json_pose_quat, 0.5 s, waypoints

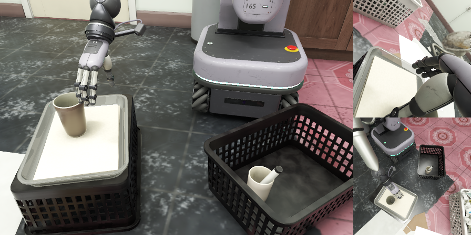R 572 -354 306, 8 4 -100, 99 -8 7, 81, tips 12 -11 103, 17 89 104, 3 90 106, -10 90 102. Camera 1085 -74 636, -79 -16 -59, -20 98 0
{"arm": {"position": [0.572, -0.354, 0.306], "rotation": [0.013, 0.734, 0.678, 0.041], "gripper": 0.081, "thumb": [0.012, -0.011, 0.103], "index": [0.017, 0.089, 0.104], "middle": [0.003, 0.090, 0.106], "ring": [-0.010, 0.090, 0.102]}}

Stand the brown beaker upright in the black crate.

{"arm": {"position": [0.575, -0.441, 0.302], "rotation": [0.025, 0.700, 0.713, 0.026], "thumb": [0.012, -0.011, 0.104]}}
